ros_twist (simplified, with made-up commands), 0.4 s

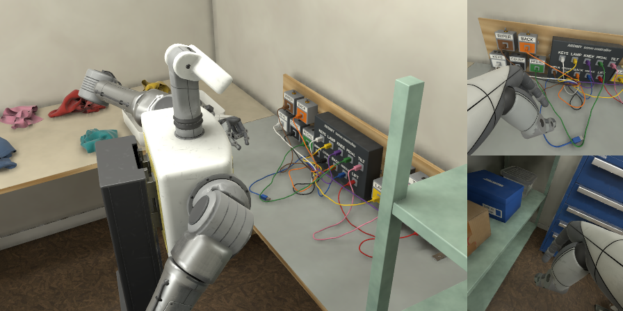R 233 -419 762, 26 5 -96, 17 -99 0, 12, tips 15 30 134, 16 71 135, 7 47 80, -11 43 72. L 328 547 986, 33 -55 -77, -86 -51 0, 13, tips 15 -30 134, 16 -71 135, 7 -47 80, -11 -43 71. Base. Camera -115 -1013 1916, 22 83 -52, 96 -28 -4

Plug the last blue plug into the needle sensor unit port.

right_twist: {linear: {x: 0.001, y: -0.001, z: -0.001}, angular: {x: 0.00, y: 0.00, z: 0.00}}
right_gripper: {position: 0.012}
right_thumb: {thumb_x: 0.000, thumb_y: 0.000, thumb_z: 0.000}
right_index: {index_x: 0.000, index_y: 0.000, index_z: 0.000}
right_middle: {middle_x: 0.000, middle_y: 0.000, middle_z: 0.000}
right_ring: {ring_x: 0.000, ring_y: 0.000, ring_z: 0.000}
left_twist: {linear: {x: 0.000, y: -0.001, z: 0.000}, angular: {x: 0.00, y: 0.00, z: 0.00}}
left_gripper: {position: 0.013}
left_thumb: {thumb_x: 0.000, thumb_y: 0.000, thumb_z: 0.000}
left_index: {index_x: 0.000, index_y: 0.000, index_z: 0.000}
left_middle: {middle_x: 0.000, middle_y: 0.000, middle_z: 0.000}
left_ring: {ring_x: 0.000, ring_y: 0.000, ring_z: 0.000}
cmd_vel: {linear: {x: 0.002, y: -0.085}, angular: {z: -0.041}}
